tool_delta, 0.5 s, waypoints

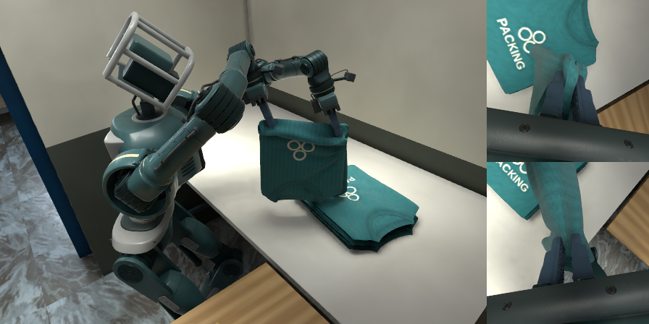R 40 461 941, 33 93 -18, -6 -17 -98, 10. L 236 501 930, 32 93 -17, -6 -16 -99, 11. Base. Camera 1640, -5 53 84, 100 9 0

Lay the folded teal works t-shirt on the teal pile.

R500501500500500500496 L500501500500500500496 B513449500
